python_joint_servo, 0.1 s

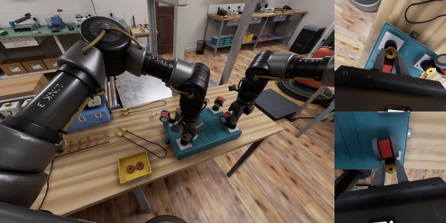R joints 108 22 -125 81 -64 21 -74, 607 -242 122, 0 1 -100, 68 -74 -1, 26. L joints 107 -4 -112 95 -66 15 145, 475 -15 122, 0 0 -100, 70 72 0, 25. Torso joints 703. Base. Camera 131 13 602, 70 11 -70, 16 -99 0
right.servo_j([1.891, 0.377, -2.184, 1.415, -1.117, 0.370, -1.283])
right.gripper.move(0.026)
left.servo_j([1.874, -0.067, -1.951, 1.657, -1.146, 0.267, 2.526])
left.gripper.move(0.025)
torso.move(0.703)
base.move(0.000, 0.000, 0.000)

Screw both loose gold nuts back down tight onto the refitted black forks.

right.servo_j([1.881, 0.376, -2.186, 1.411, -1.112, 0.364, -1.284])
right.gripper.move(0.000)
left.servo_j([1.866, -0.069, -1.955, 1.654, -1.143, 0.259, 2.524])
left.gripper.move(0.000)
